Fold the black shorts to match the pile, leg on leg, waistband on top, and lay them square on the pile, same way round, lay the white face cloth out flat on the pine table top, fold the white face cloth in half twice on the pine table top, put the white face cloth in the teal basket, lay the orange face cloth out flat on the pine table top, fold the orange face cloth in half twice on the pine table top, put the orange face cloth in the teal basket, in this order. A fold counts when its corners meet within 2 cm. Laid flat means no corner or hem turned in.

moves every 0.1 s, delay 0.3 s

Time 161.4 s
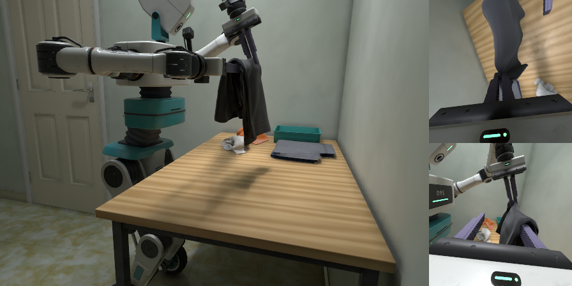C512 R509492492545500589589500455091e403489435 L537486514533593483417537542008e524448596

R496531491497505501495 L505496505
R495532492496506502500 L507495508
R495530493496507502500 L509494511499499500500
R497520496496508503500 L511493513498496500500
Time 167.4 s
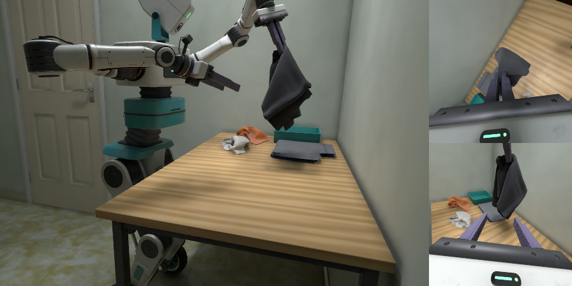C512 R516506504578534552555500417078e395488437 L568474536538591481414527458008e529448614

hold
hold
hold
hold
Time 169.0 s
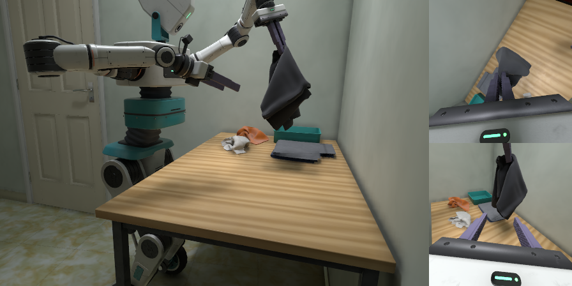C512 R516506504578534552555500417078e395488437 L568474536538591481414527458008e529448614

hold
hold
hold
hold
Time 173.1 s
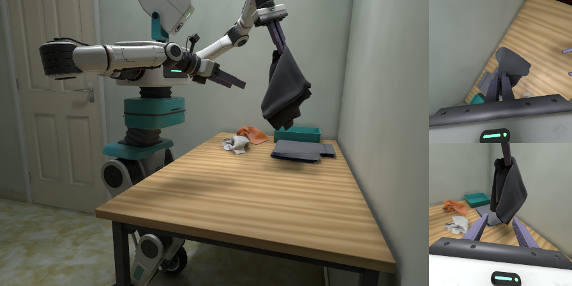C512 R523504512581533548551500414071e409490434 L568474536538591481414528458008e529448614

R523497526501506498496
R522498527501506498500e552513517
R520500527502506497497e548512521
R517501525501506497500e542514522
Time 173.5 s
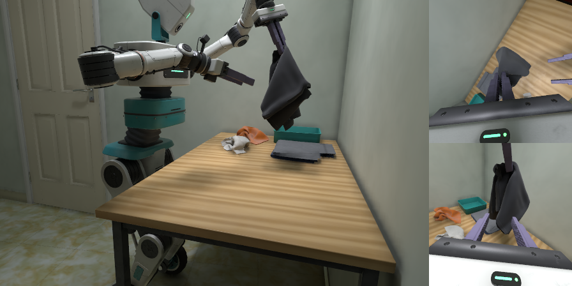C512 R533502523586530541543500410065e432495435 L568474536538591481414528458008e529448614

R515501520501505497500e534513522
R511501515501503498500
R506501511501502499500
R502500506
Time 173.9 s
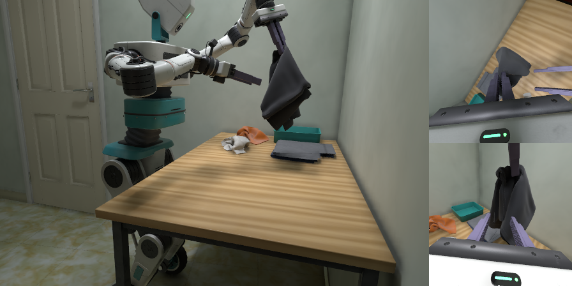C512 R542501534590527534535500406058e453501444 L568474536538591481414528458008e529448614

R500500502
hold
hold
R500500500
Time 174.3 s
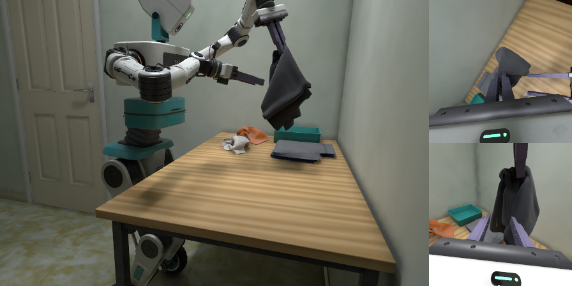C512 R546502539592524531532500405058e461504449 L568474536538591481414527458008e529448614

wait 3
R502500499
R505500499499500501497
R509501499499499501500
R513501500499498502500
R515502500499498502500
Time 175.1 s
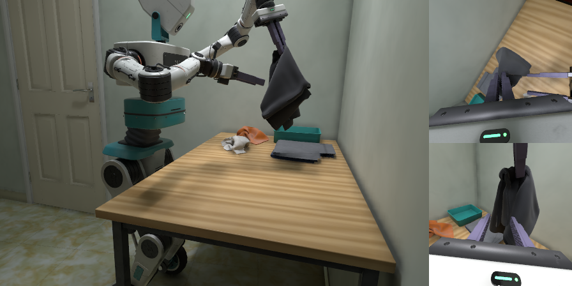C512 R547502539592525531532500405058e461504449 L568474536538591481414527458008e529448614

R517502501499498502500
R518502502500499502500
R518502502500499501500
R517502504e508496506
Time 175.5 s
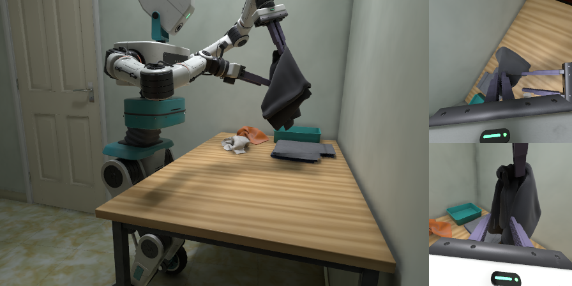C512 R552503539590528533534500406055e462502450 L568474536538591481414527458008e529448614

R517503505500500500497
R515503506
R512502506
R509501505
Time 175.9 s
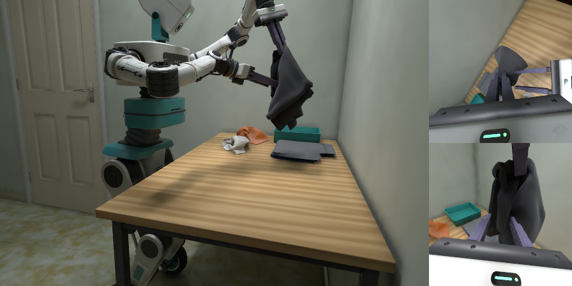C512 R560503540590529534535500406055e465501452 L568474536538591481414528458008e529448614

R506501503500500500490
R503501503500500500490
R500500504500500500490
R499500505500500500490
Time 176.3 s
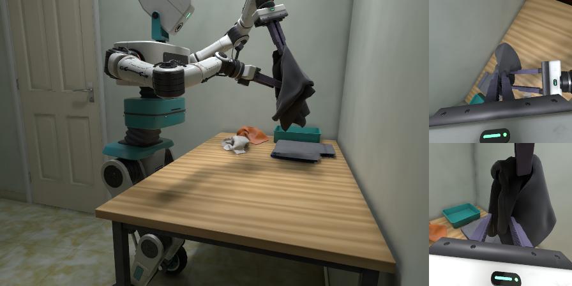C512 R566504542590529534535500406043e469501455 L568474536538591481414528458008e529448614

R500500505500500500490
R500500504500500500490
R500500504500500500490
R500500503500500500490
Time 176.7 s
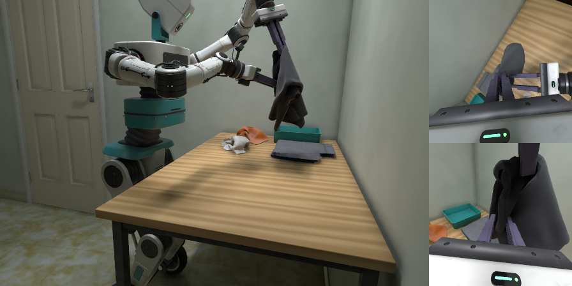C512 R566505544590529534535500406031e470501457 L568474536538591481414528458008e529448614

R500500501500500500490
R500500500500500500490
hold
R500500500500500500494
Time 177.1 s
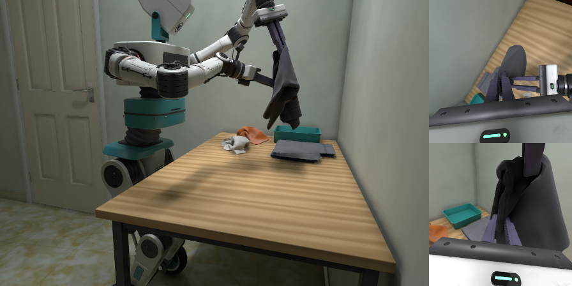C512 R566505546590529534535500406021e471502458 L568474536538591481414528458008e529448614

R500500500500500500494
hold
hold
hold
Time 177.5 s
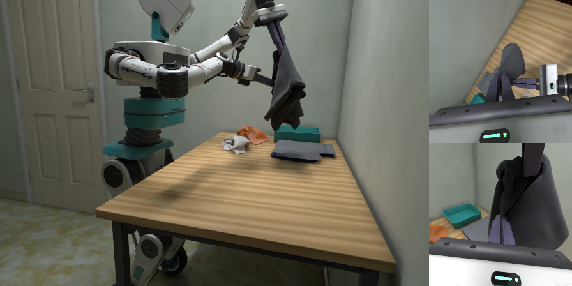C512 R566505545590529533535500406004e471502458 L568474536538591481414527458008e529448614

hold
hold
hold
hold
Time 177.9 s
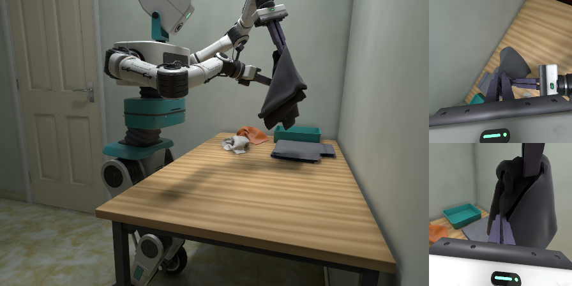C512 R566505545590529533535500406004e471502458 L568474536538591481414527458008e529448614

hold
hold
hold
hold
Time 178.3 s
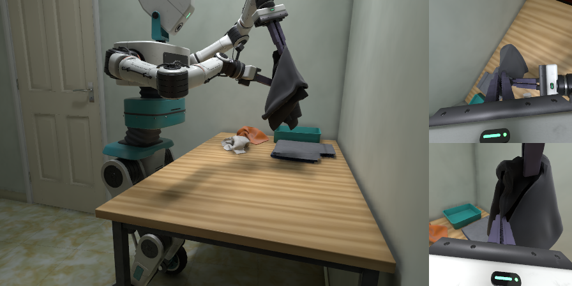C512 R566505545590529533535500406004e471502458 L568474536538591481414527458008e529448614

hold
hold
hold
hold
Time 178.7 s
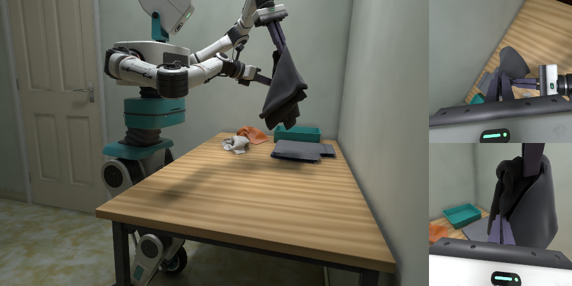C512 R566505545590529533535500406004e471502458 L568474536538591481414527458008e529448614

hold
hold
hold
hold
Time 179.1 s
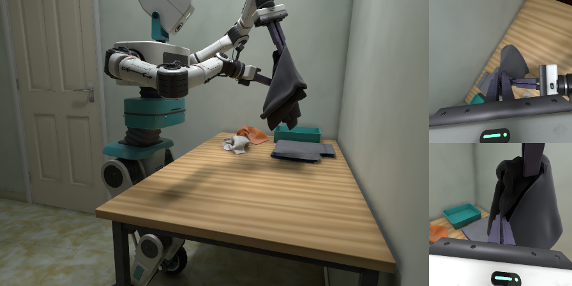C512 R566505545590529533535500406004e471502458 L568474536538591481414527458008e529448614

hold
hold
hold
hold
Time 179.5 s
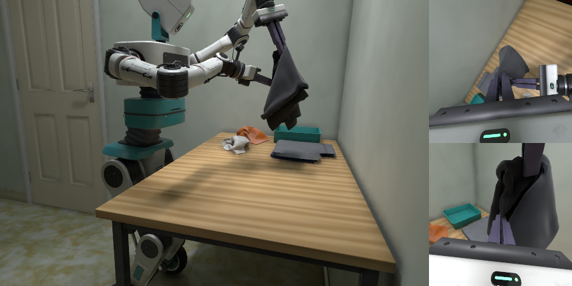C512 R566505545590529533535500406004e471502458 L568474536538591481414527458008e529448614

hold
hold
hold
hold
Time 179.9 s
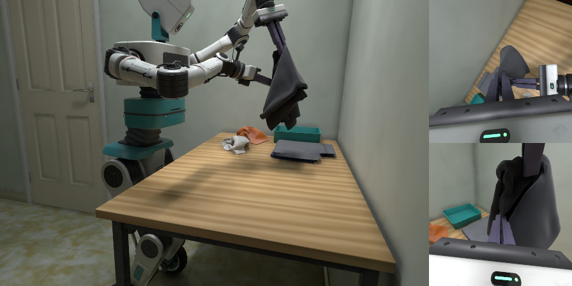C512 R566505545590529533535500406004e471502458 L568474536538591481414527458008e529448614

hold
hold
hold
hold
hold
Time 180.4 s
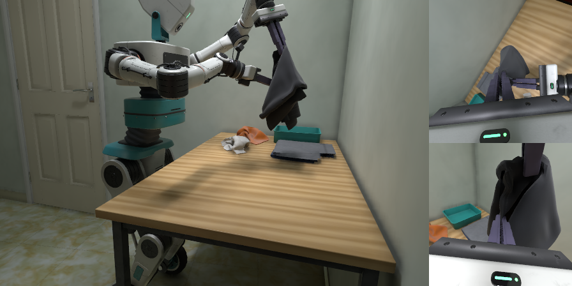C512 R566505545590529533535500406004e471502458 L568474536538591481414527458008e529448614

hold
hold
hold
hold
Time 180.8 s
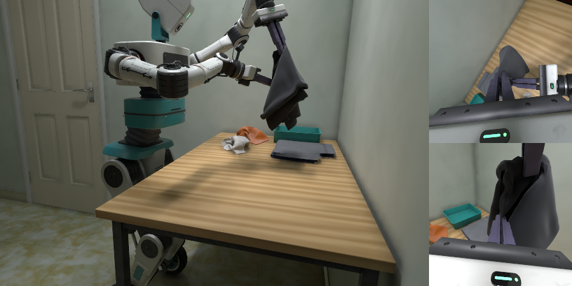C512 R566505545590529533535500406004e471502458 L568474536538591481414527458008e529448614

hold
hold
hold
hold
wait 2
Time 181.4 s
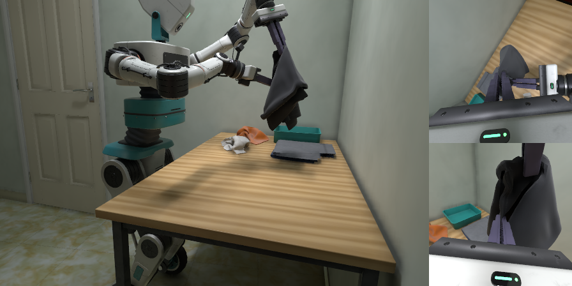C512 R566505545590529533535500406004e471502458 L568474536538591481414527458008e529448614

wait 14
R497496498500499501500 L499496500499499500500
R494493494499497502500 L498492499498499500500
R491488490498496503500 L497486499496498499500
R488483486497495504500 L496483498495497499500
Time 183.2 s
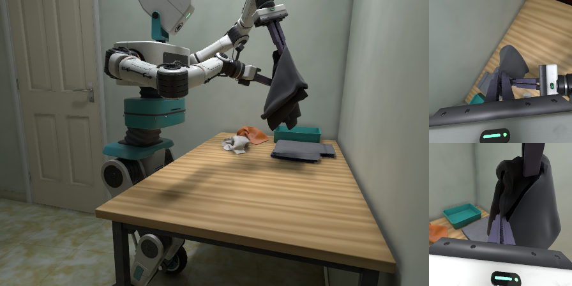C512 R566505545590529533535500406004e471502458 L568474536538591481414527458008e529448614

R485479484497493505500 L495480498494496499500
R483477481497492506500e478467481 L494479497494496499500e497496501
R483476479497492507500 L493479496493496499500e494491503
R483476479496492507500 L493481496493496499500
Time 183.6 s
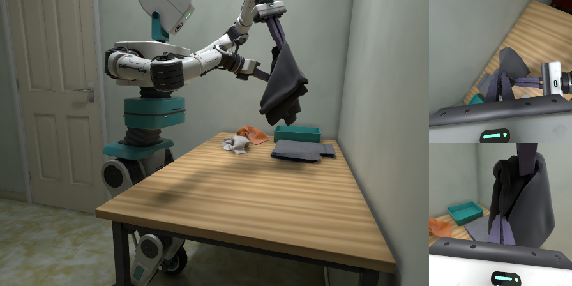C512 R562500541586534538540499408004e467495453 L567469536539589478415526454008e528446615

R482476480496491506500 L492483496493496499500
R482476479497491506500 L492485495493496499500
R483477478496492506500 L492487494493497499500
R483477479495492506500 L491489493494497500500
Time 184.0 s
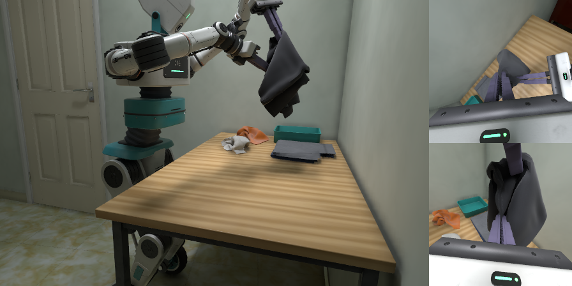C512 R555490533578544545551499414004e458482446 L564460534542586472419522446007e526443616

R483477479495491506500 L490490493494497501500
R483476478495491506500 L489490491493497501500
R483477477495492505500 L488490491493497501500
R483477477495492505500 L488491491494498501500
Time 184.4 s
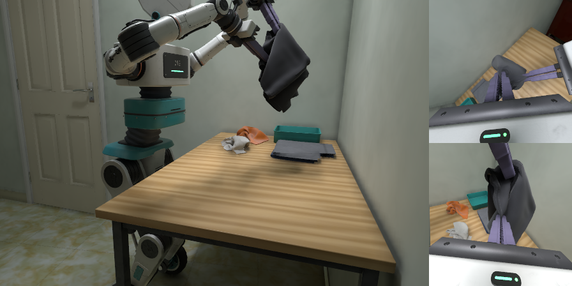C512 R547479523567553551561499421004e452476443 L560455532544583466422516440007e525441616

R483477477495491505500 L487492489494498501500
R484477477495491505500 L487494488494497501500
R486480479495493504500 L488495489494497501500
R488483482496494504500 L489497491495498501500
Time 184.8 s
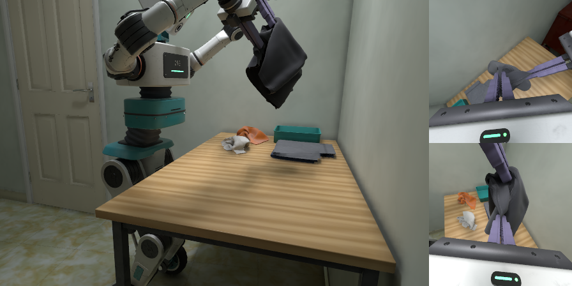C512 R540469513556562555571499429004e451472443 L555451528544580460424509435007e524440616

R491487487497496503500 L492498494496499501500
R494491491498497502500 L495499496
R497496495 L498500498499500500500
hold
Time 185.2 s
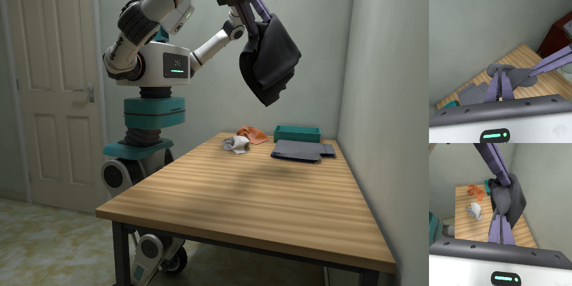C512 R533460504545569557579500439004e452465446 L550449523544577455427502432008e524440615

R500500499
L500499501
hold
hold
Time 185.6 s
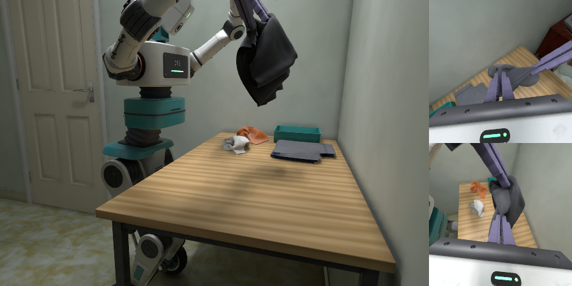C512 R531458502542571557581500441004e453463447 L548449522544577453427500431008e524440615

hold
hold
hold
hold
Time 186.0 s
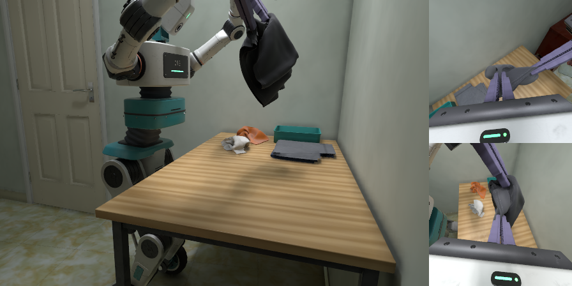C512 R531458502542571557581500441004e453463447 L548449522544577453427500432008e524440615

hold
hold
hold
hold
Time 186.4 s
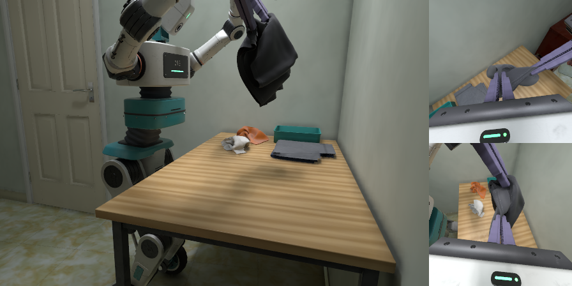C512 R531458502542571557581500441004e453463447 L548449522544577453427500432008e524440615

hold
hold
hold
hold
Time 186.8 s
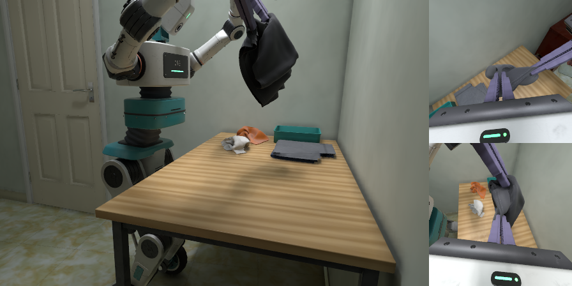C512 R531458502542571557580500441004e453463447 L548449522544577453427500432008e524440615

hold
hold
hold
hold
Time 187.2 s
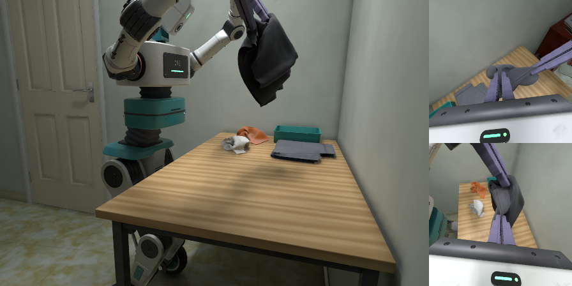C512 R531458502542571557580500441004e453463447 L548449522544577453427500432008e524440615

hold
hold
hold
hold
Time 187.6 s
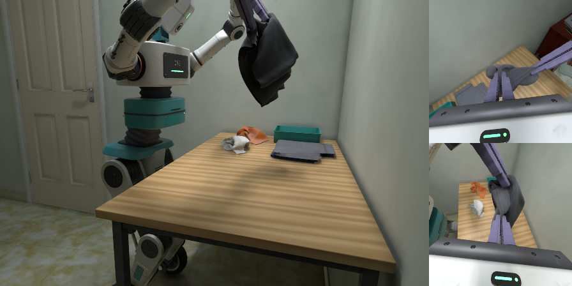C512 R531458502542571557580500441004e453463447 L548449522544577453427500432008e524440615

hold
hold
hold
hold
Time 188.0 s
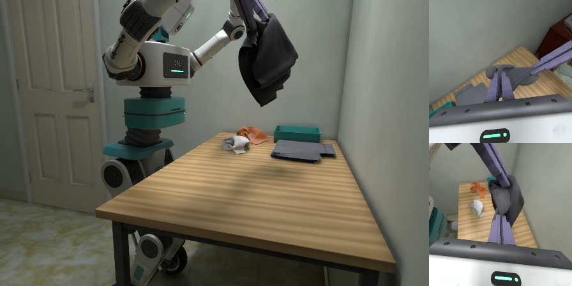C512 R531458502542571557580500441004e453463447 L548449522544577453427500432008e524440615

hold
hold
hold
hold
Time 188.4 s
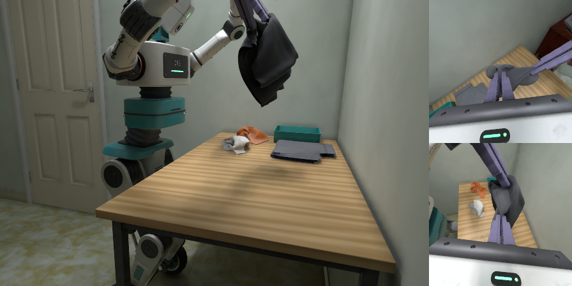C512 R531458502542571557580500441004e453463447 L548449522544577453427500432008e524440615

hold
hold
hold
hold
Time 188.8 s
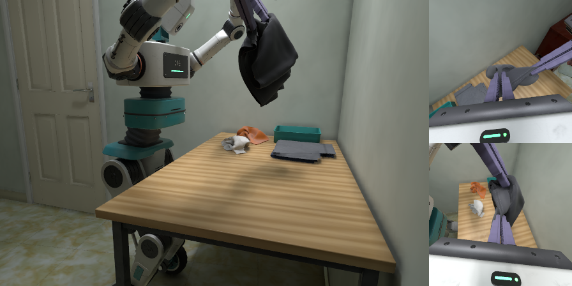C512 R531458502542571557580500441004e453463447 L548449522544577453427500432008e524440615

hold
hold
hold
hold
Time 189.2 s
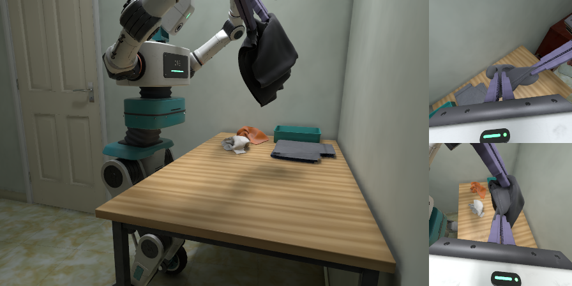C512 R531458502542571557580500441004e453463447 L548449522544577453427500432008e524440615

hold
hold
hold
L500505501499500499500e501500506
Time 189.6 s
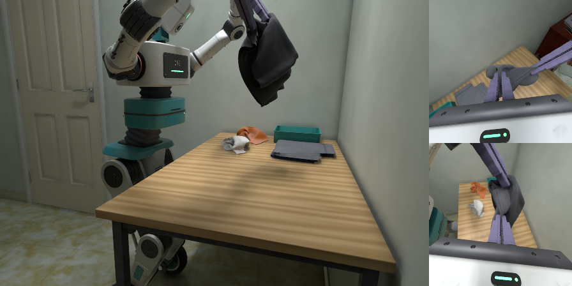C512 R531458502542571557580500441004e453463447 L548449522544577453427500432008e524440615

L500512502499501499500
L501520502499503499500
L501528502499503498500
L499535499498504498500
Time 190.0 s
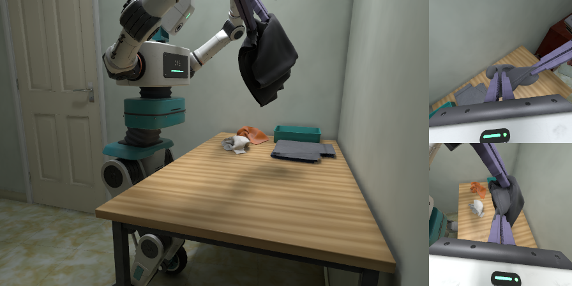C512 R531458502542571557580500441004e453463447 L548450522544576453427500431008e524440616

L495539495497504498505
L490539490497504497500e510517509
L486534490498504497540
L483515506499503499540
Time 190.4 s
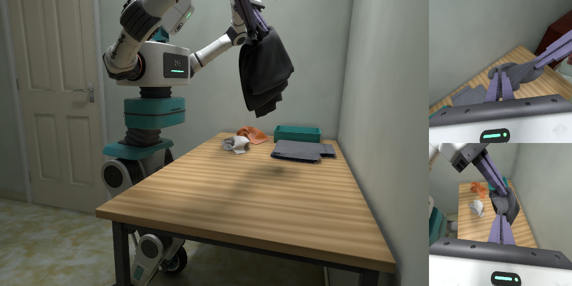C512 R532458502542571557581500441004e453463447 L548461522544574449424500435008e529447622

L482496525500501500540
L485489536500501500527
L489495539
L498509536499503499500
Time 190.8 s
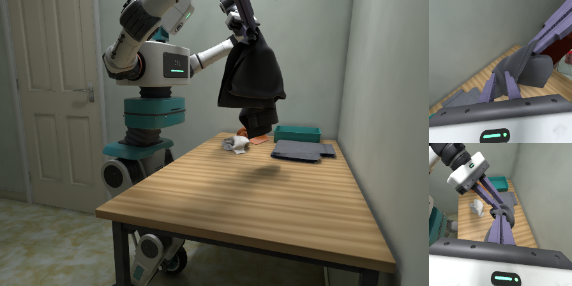C512 R532458501542571557580500441004e453463447 L543474520543570444421500439037e532453626

L504521531498506498500
L507531526498506498500e497530543
L506535521497505499500
L504538516498505499500
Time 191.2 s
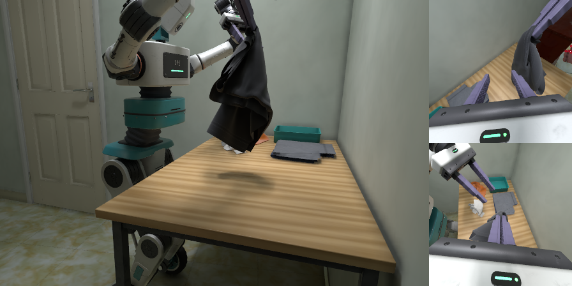C512 R531458502542571557581500441004e453463447 L539472536543569442420500441064e531456641

L503540513498505498500
L503541511498505498500
L503541508497505499500
L502541504496505498500
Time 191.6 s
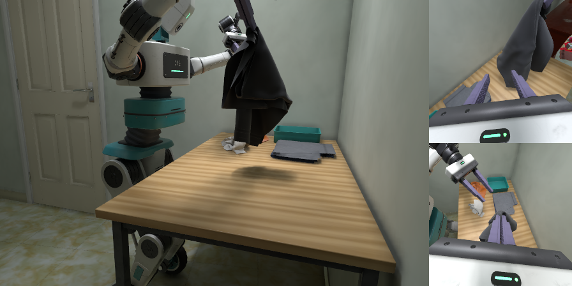C512 R531458502542571557581500441004e453463447 L541487546539565435415500448064e530469658

L501542501496505498500e487521518
L501541500496505498500e488519516
L501541500496505498500e487519515
L501542500496504498500
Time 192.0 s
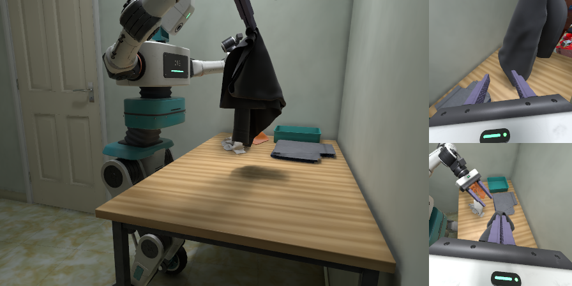C512 R531458502542571557581500441004e453463447 L543505549536561429411500454064e525482669

L501541499496504498500
L501536498496504499500
L501531498497503499500
L501523498498502499500
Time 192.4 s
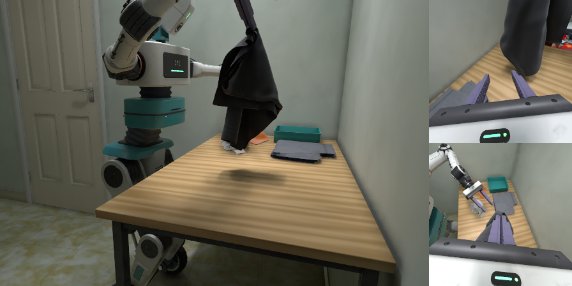C512 R531458502542571557580500441004e453463447 L543523549533555423408500461064e520490676

L500515499498502499500
L500508499
hold
L500500500
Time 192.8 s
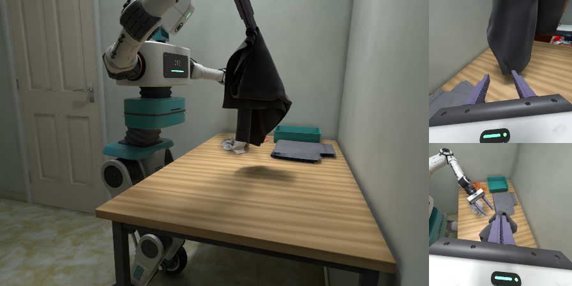C512 R531458502542571557580500441004e453463447 L544537548530551419406500466064e518496677

hold
hold
hold
hold
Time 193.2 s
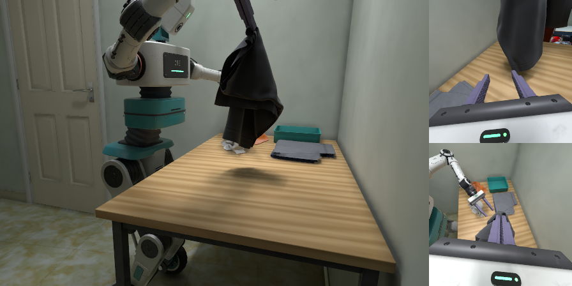C512 R531458502542571557581500441004e453463447 L543539547529550418406500467064e517498677

hold
hold
hold
hold
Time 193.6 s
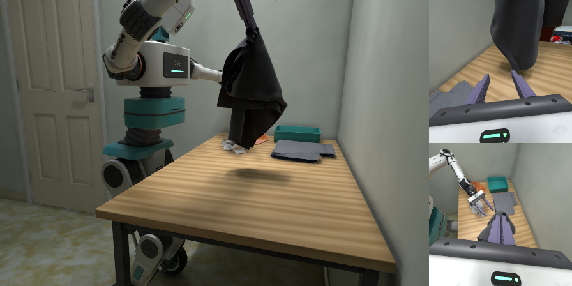C512 R531458502542571557581500441004e453463447 L543539548529550418406500467064e517497677

hold
hold
hold
hold
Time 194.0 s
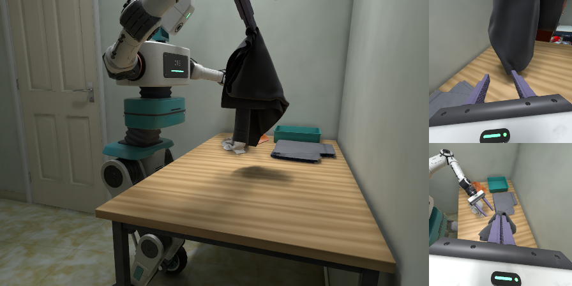C512 R531458502542571557580500441004e453463447 L544539548529550418406500467064e517497677

hold
hold
hold
hold
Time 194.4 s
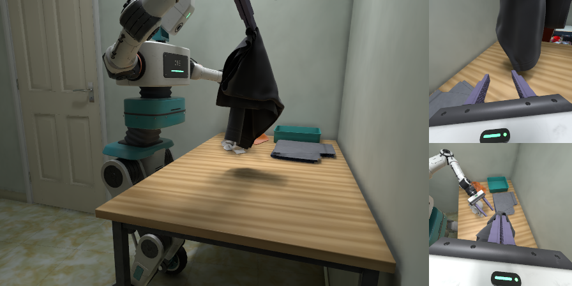C512 R531458502542571557581500441004e453463447 L544539548529550418406500467064e517497677

hold
hold
hold
hold
